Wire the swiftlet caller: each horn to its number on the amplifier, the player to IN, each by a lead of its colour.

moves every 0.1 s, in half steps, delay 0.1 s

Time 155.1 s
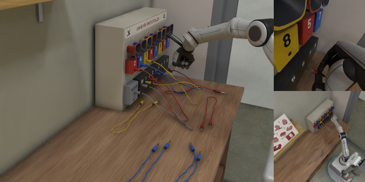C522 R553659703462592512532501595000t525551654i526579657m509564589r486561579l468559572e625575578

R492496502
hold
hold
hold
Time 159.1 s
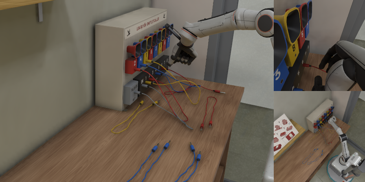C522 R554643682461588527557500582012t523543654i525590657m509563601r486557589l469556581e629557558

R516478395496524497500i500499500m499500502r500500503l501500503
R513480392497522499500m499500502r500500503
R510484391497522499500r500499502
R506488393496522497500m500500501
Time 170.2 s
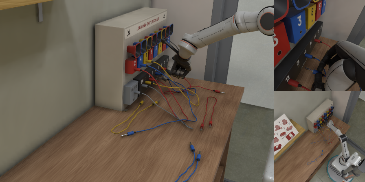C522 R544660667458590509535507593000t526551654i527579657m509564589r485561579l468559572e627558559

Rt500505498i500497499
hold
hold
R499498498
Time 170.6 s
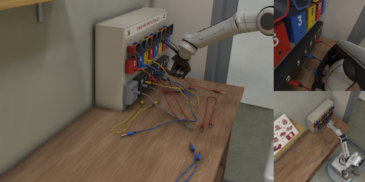C522 R544660667457590509535507593000t526551654i526579657m509564589r485561579l468559572e627558559

hold
R501498497
hold
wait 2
R494494501501498497500
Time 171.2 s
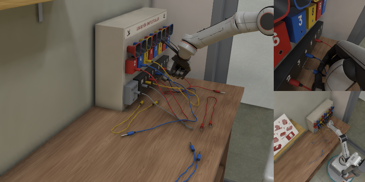C522 R544660667457590509535507593000t526551654i526579657m509564589r485561579l468559572e627558559

R485492505499496494500
R481492507497496495500
R483496506t501505497
R485496505
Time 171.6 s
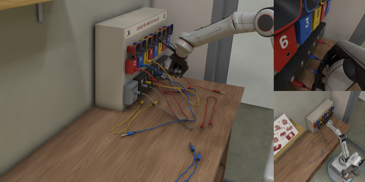C522 R541659669460591507533507594000t526551654i526579657m509564589r485561579l468559572e624560561

R487498504
R493498503
hold
hold
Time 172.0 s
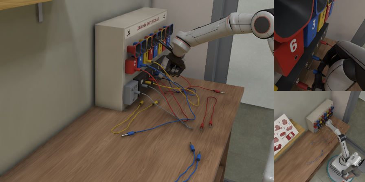C522 R538659670460591507533507594000t526551654i526579657m509564589r485561579l468559572e623562562

hold
Rt501506497i501496498m500500501l501500501
R497498499501498502500t501509495i501492496r500500501
R494496501t501511495i501491496
R492496502t502512495i502490496
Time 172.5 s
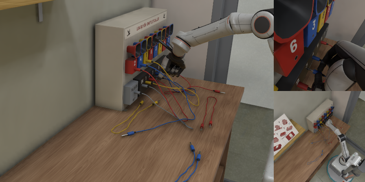C522 R538659670459591507532507594000t526551654i526579657m509564589r485561580l469559573e623562562

R492498502501498502500i502490495r500501499
R492498502l500500499
R492498502
R489498501t502513493i502489494
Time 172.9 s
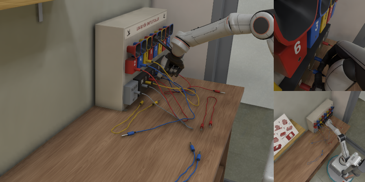C522 R536658671459591507532507595000t526552655i526579658m509564589r486561580l468559572e622563562

R489498501t502512494i502490495m500500499
R489496501t502514493i503488494l501500500
R487498502t502516491i503485492
Rt503519489i503483490
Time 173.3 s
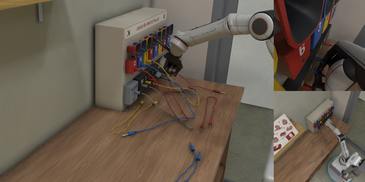C522 R534658671459591508532507594000t526552655i527579658m509564589r486561579l468559572e621564563

Rt504521488i503481488
Rt504523487i504479487
Rt504524486i504478486
hold
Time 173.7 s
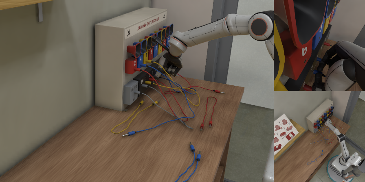C522 R534658671459591508533506594000t525552655i527579658m509564589r486561579l469559572e621564563

hold
hold
hold
hold
hold
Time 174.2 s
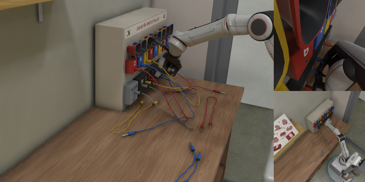C522 R533658671459591508532506594000t525552655i526579658m509564589r486561579l469559572e620564563

R495500498499498503500
R491500500500498504500
R489500501501500506500
R486500502501498506500
R486500502500498504500
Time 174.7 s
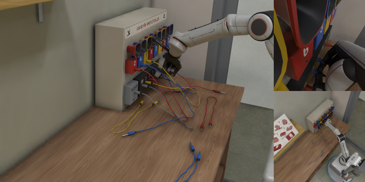C522 R532658672457590510533506594000t524552655i526579658m509564589r486561579l469559572e620564563

R486500502500498504500
R486500502500498504500t507524485
Rt503522487i505477484
hold
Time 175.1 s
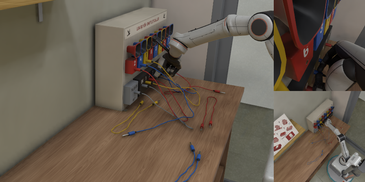C522 R532658672455589510533506594000t524552655i526579658m509564588r486561579l469559572e620564563

hold
R487500500
R483500501
hold
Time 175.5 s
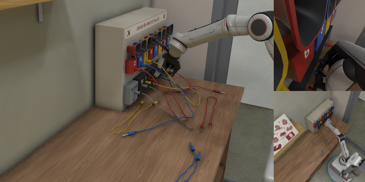C522 R531658672455589510533506594000t523552655i526579658m509564588r486561579l469559572e620565563

hold
R496500500t504517491i504482489
R503496496500498500500t501506497i501494496
R507492497t500499500i500501500
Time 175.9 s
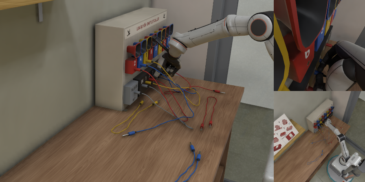C522 R531658672455588510533506594000t522552655i526579658m509564588r486561579l469559572e620564563

R508486494500502500500t500498500i500501500
R513472494500508500500t500497500i500502500
R516462492500516500500t500497500i500502500
R525456492502526499500t500495500i499506499m500499505r500498503l501498503
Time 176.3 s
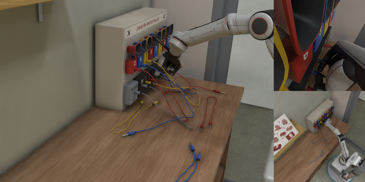C522 R533654672455589512537506593001t522550655i526581658m509564588r486561579l469559572e622562561

R533456491502532499500t501493500i499509499m500497510r500496505l500498505
R540458490500534500500t501495500i499507499m500497511r500497509l501497505
R546468489499536498500t502498500m500500509r500500506l501499506
R549474492501538497500m500501506r500500504
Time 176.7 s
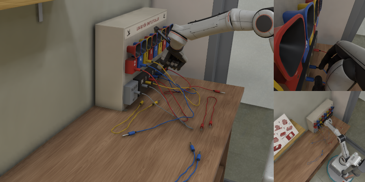C522 R541645670459588523558505582011t523543655i524590657m509561600r486558587l469556578e623559557

R552482493501538497500m500500503r500500503l500501504
R554488492499536498500m500500502r500500503l500500502
R556492493499536498500m500500502r500500503l500500502
R559494494501536497500
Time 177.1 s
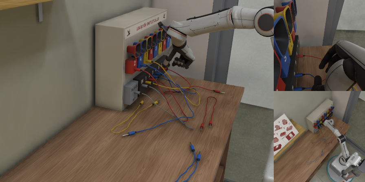C522 R552641670467588534578505563011t525544655i524591657m509561604r486558591l469556582e623558555

R559498494501538497500r500499502l501500502
R558502492499538498500l501499501
R561506493499536498500l501499501
R564508494501536497500
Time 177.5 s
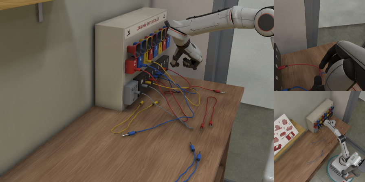C522 R566641669478588542592504539011t525544655i524591657m509561605r486557594l470556584e623558556

R562512495499536498500
R564514494499538498500
R566516495498538496500
R564518494498538496500
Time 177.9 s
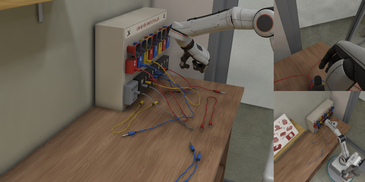C522 R580644668491588547599503513011t525544655i524591657m509561605r486557594l470555585e623560559

R564520496499538498500
R566524495499538498500
R564524496499536498500
R564528496499536498500
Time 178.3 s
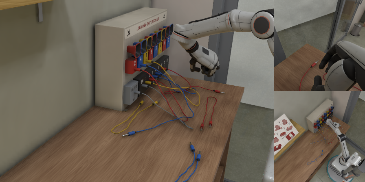C522 R594648667505588547599503485011t525544655i524591657m509561605r486557594l470555585e623563564

R563530497499536498500
R562530495498538496500
R560532496499536498500
R556538496499534498500
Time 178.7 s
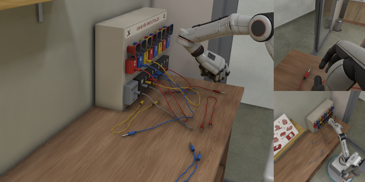C522 R609655666519588543591501458011t525544655i524591657m509561605r486557594l470555585e624568571

R549538496499534498500
R536536496499528498500
R521530499500520500500
R510516497500510500500
